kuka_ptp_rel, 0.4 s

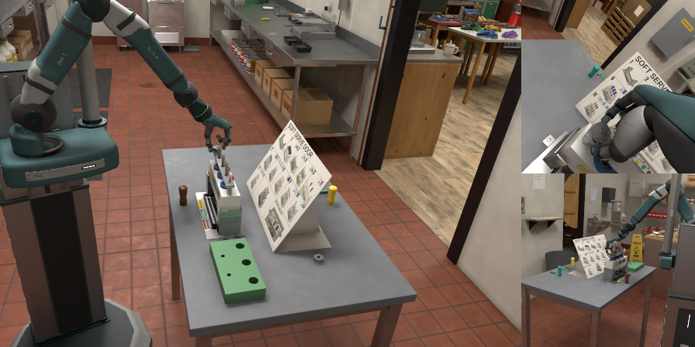R joints -81 26 117 -1 0, 128 538 1052, 0 2 -100, 15 99 2, 21, tips 13 19 125, 19 67 126, 6 43 73. Torso joints 748. Base. Camera 1329 -102 1714, -72 49 -49, 53 84 7

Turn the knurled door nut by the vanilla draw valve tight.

GRIP(2.6)
SET_thumb({thumb_x -2.7, thumb_y 12.2, thumb_z -0.5})
SET_index({index_x 4.1, index_y -12.5, index_z -1.9})
